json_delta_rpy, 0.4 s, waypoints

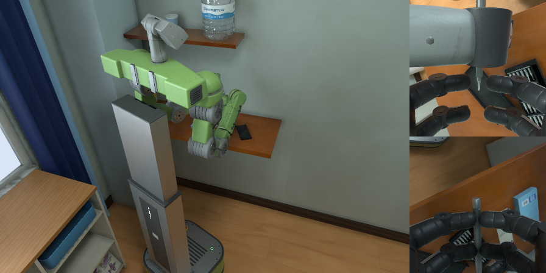R 430 8 1060, 0 45 -89, -1 89 45, 1, tips 18 -9 129, 18 8 129, -18 9 129, -18 -8 130. L 513 3 1063, 0 -45 -89, -1 89 -45, 14, tips 18 15 130, 18 -15 131, -18 -15 130, -18 15 130. Base. Camera -700 -900 2093, 58 54 -61, 65 -76 -4

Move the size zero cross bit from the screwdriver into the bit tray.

{"right": {"position": {"x": 0.3, "y": 0.0, "z": -0.1}, "grip": 0.00, "thumb": {"thumb_x": 0.0, "thumb_y": 9.2, "thumb_z": -6.3}, "index": {"index_x": 0.0, "index_y": -16.3, "index_z": -10.9}, "middle": {"middle_x": 0.0, "middle_y": -17.8, "middle_z": -11.8}, "ring": {"ring_x": 0.0, "ring_y": 18.0, "ring_z": -13.0}}, "left": {"position": {"x": 0.3, "y": -0.2, "z": -0.7}, "grip": 0.02, "thumb": {"thumb_x": 0.0, "thumb_y": -6.0, "thumb_z": 0.0}, "index": {"index_x": 0.0, "index_y": 5.0, "index_z": 0.0}, "middle": {"middle_x": 0.0, "middle_y": 5.0, "middle_z": 0.0}, "ring": {"ring_x": 0.0, "ring_y": -5.0, "ring_z": 0.0}}, "base": {"forward": 0.1, "left": 0.0, "turn_left": 0.0}}
